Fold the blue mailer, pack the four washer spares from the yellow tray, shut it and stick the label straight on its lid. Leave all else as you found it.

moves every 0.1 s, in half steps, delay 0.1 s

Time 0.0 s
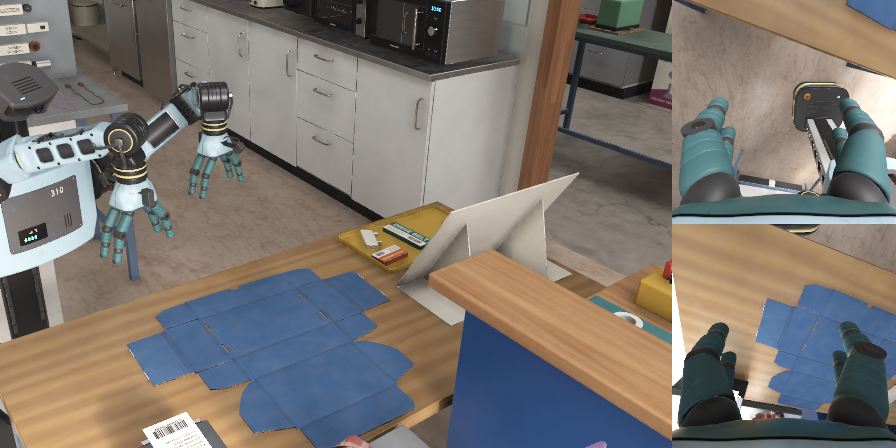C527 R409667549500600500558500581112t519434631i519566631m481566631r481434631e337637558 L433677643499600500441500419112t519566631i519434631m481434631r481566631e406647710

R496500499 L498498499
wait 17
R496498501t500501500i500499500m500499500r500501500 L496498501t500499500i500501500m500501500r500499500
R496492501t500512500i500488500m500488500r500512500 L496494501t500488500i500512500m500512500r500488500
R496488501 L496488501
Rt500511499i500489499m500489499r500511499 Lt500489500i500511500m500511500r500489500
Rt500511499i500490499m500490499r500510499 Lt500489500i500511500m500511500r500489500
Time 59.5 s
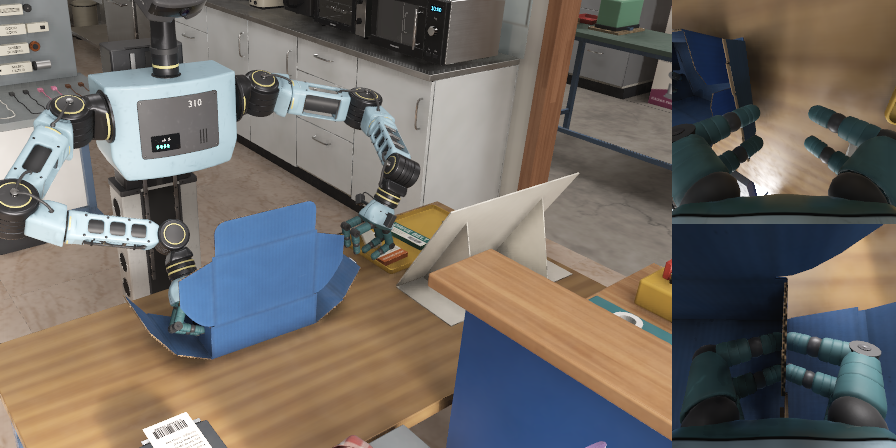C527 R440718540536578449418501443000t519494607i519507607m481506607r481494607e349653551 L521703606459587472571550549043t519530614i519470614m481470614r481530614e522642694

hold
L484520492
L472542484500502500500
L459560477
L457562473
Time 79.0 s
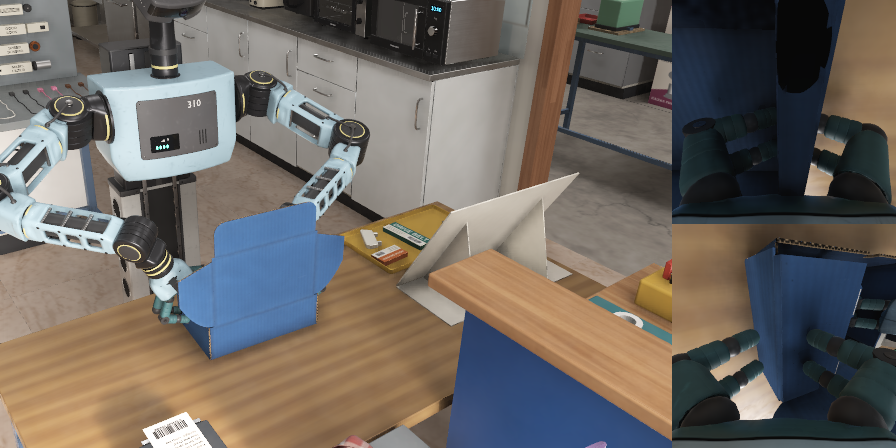C527 R436706550542587527572450548042t519471614i519528613m481528613r481471614e339649552 L485725582501600500583499556007t519513609i519490609m481489608r481513608e513650650

R508532508488500519500i500499500m500500499
R503534505483500525500t500501499m500501500r500501499
R501532504480500527500t500503497m500500499r500503497e545494489
R500528502481500525500t500504499i500494498m500495498r500505498
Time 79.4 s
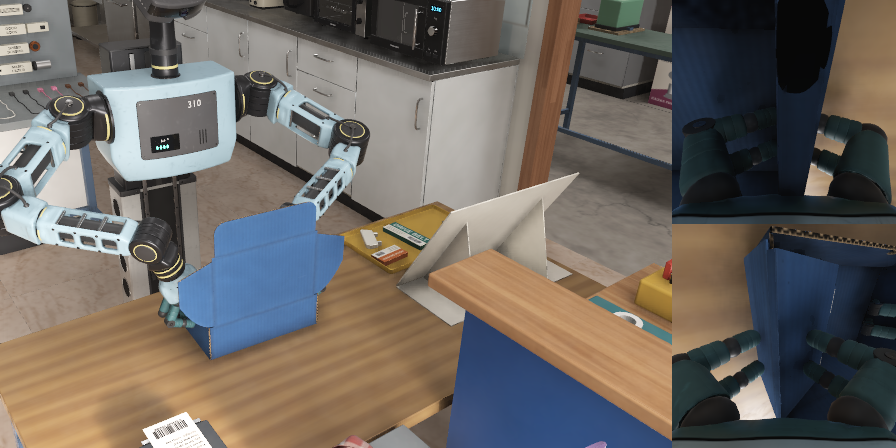C527 R438711551533592522576460551040t519472613i519528612m481528612r481472613e344651552 L485725582501600500583499556007t519513609i519490609m481489608r481513608e513650650

R500524500483500523500t500502500
R498520499486500520500t500503499i500494497m500494498r500505498
R498520499488500517500i500497498
R497518497489500515500t500502498i500498498m500497498r500503498
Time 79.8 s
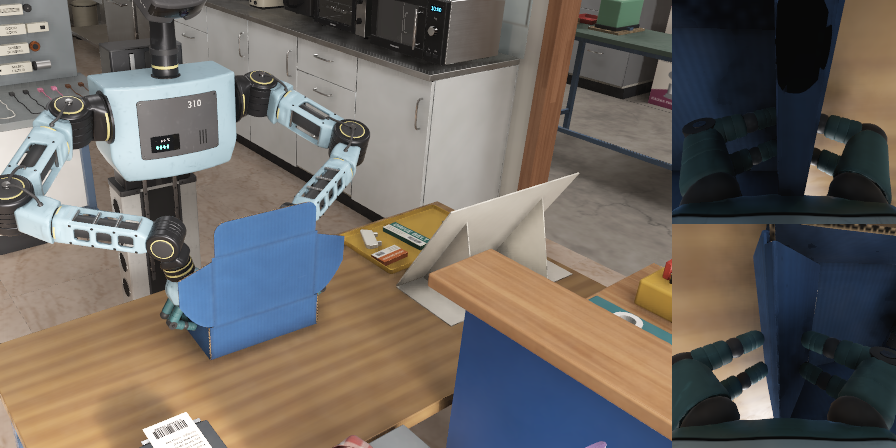C527 R437715551522597514580474554030t519476611i519522609m481522610r481477610e349650550 L485725582501600500583499556007t519513609i519490609m481489608r481513608e513650650

R496518499491500514500t500503497i500497498m500497497r500503497
R495516497491500513500t500505497i500494498m500494497r500506497
R496516499493500512500i500494498
R495514497492500510500t500504498i500494498m500495498r500505498
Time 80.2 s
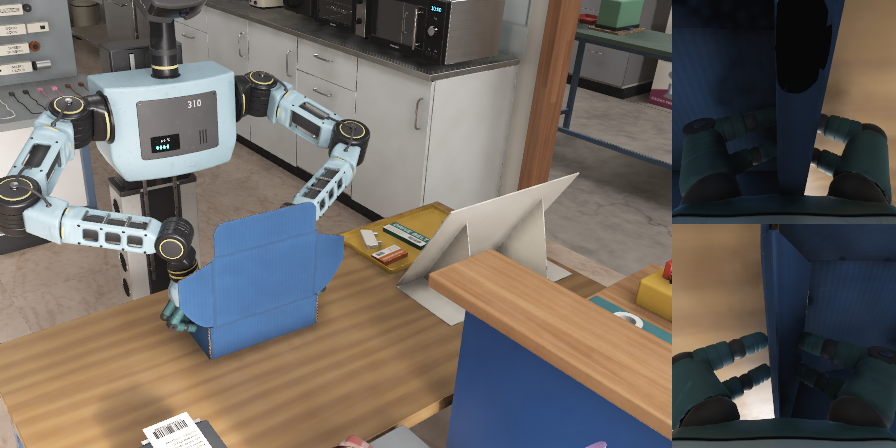C527 R436718550515599509582483555022t519480608i519518607m481518607r481481607e353650550 L485725582501600500583499556007t519513609i519490609m481489608r481513608e513650650

R493514498494500510500t500503499i500495499m500495499r500505499
R493514498494500510500i500495499r500505499
R493516498494500510500t500502499i500495498m500495498
R491522496491500514500t500502499i500495498r500504499
